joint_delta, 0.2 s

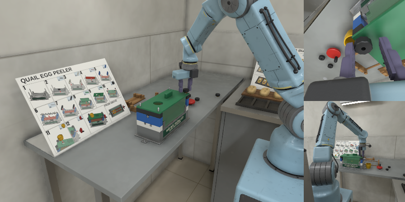R joints -25 30 -53 112 14 62 149, 494 -108 154, 0 -1 -100, 48 88 0, 36. Torso joints 585. Base. Camera 109 755 474, 52 -77 -38, -83 -56 0

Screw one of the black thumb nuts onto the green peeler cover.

R526490536496483489413500 B500500500
